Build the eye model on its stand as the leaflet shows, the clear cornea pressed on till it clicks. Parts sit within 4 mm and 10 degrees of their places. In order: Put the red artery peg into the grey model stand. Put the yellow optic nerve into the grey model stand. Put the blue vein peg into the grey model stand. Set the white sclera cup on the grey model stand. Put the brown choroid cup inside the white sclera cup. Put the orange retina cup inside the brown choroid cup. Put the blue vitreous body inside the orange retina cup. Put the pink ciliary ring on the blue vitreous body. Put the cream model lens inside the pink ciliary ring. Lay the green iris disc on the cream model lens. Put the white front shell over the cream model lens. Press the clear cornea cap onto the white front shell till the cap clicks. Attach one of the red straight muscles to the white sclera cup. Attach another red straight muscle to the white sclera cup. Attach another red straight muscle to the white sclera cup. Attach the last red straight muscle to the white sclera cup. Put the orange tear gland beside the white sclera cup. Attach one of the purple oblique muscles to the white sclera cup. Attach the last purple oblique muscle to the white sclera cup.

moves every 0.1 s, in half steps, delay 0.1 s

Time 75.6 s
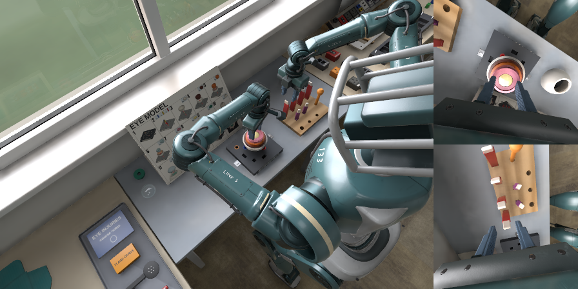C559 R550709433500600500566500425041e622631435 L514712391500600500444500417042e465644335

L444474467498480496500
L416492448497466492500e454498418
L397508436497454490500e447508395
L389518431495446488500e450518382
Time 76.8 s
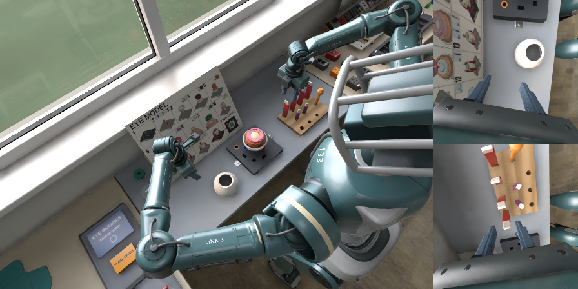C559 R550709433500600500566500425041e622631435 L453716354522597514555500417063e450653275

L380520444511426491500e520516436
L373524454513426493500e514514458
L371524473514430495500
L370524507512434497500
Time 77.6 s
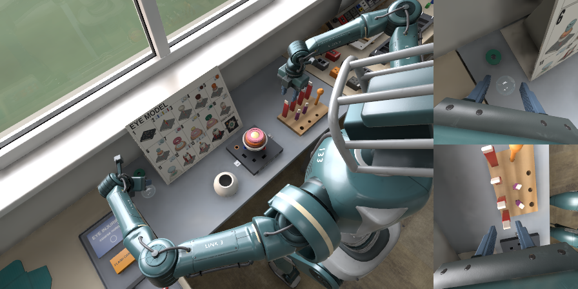C559 R550709433500600500566500424041e622631435 L402727353501590545600498501063e451659272

L454542567506472503500
L476538547504484504500e495516555
L491528531
L498514516
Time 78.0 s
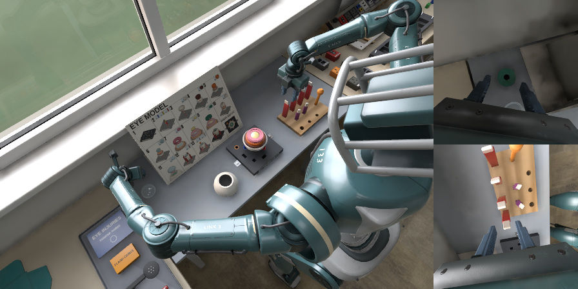C559 R550709433500600500566500425041e622631435 L393735364492588547598499519063e449664287

L501506506500500500500
hold
hold
hold
L503508506
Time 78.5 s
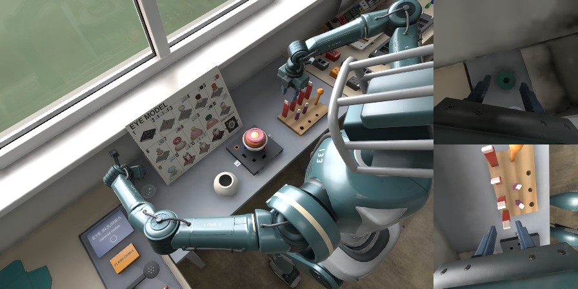C559 R550709433500600500566500425041e622631435 L393736365491588547598499519063e449664290

L503516510
L503524514
L501526514500500502500
L501524512
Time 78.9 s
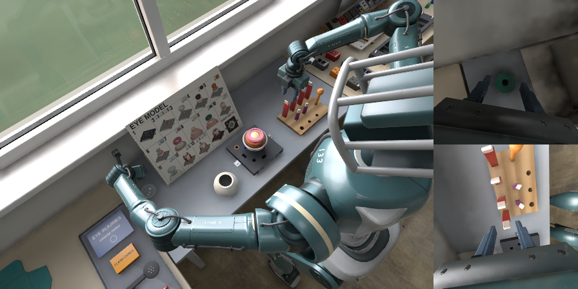C559 R550709433500600500566500424041e622631435 L393740368491588547598500519063e449666292

L499516508
hold
L500502502
hold
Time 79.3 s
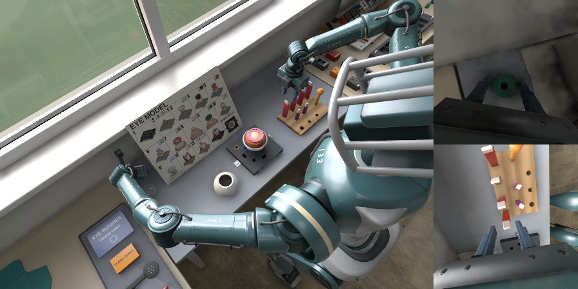C559 R550709433500600500566500424041e622631435 L393743369491588548598500519063e449668294

L500500500500500500473
hold
hold
hold
hold
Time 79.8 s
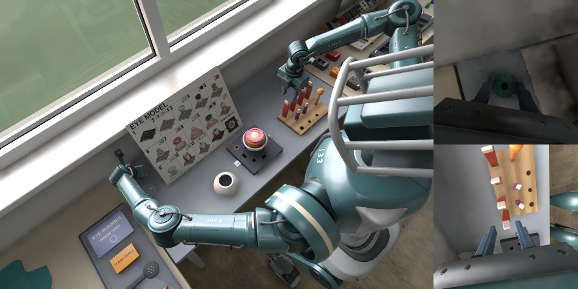C559 R550709433500600500566500424041e622631435 L393743369491588547598500519047e449668294

hold
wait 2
L503486492
L508472479
L526460455
